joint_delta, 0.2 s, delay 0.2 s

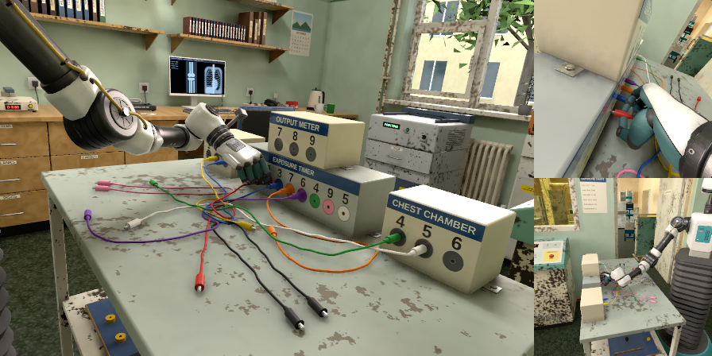R joints 27 24 53 -31 -94 130, 411 -604 835, 10 -42 -90, -72 -66 22, 1, tips 15 35 106, 18 57 107, 6 45 63, -10 44 56, -22 42 51. Torso joints 373. Base. Camera -474 -660 1109, 96 5 -27, 7 -99 8

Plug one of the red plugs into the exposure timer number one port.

R551495423488508540499t505523485i505478483m500500500r500500500l501500500 B500500500
